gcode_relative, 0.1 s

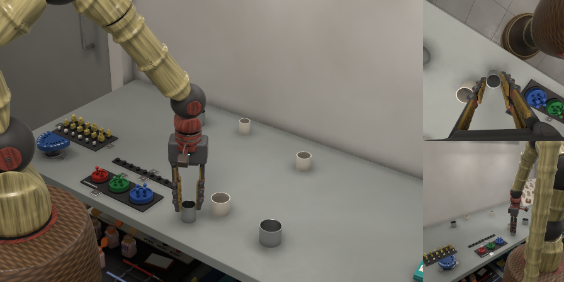R 379 -223 56, -1 1 -100, -51 86 1, 37. Base. Camera -763 -1096 1063, 71 50 -50, 58 -82 0

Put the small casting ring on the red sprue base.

G91 G1 X-0.4 Y1.1 Z6.9 A0.0 B0.0 C0.0 S30.7
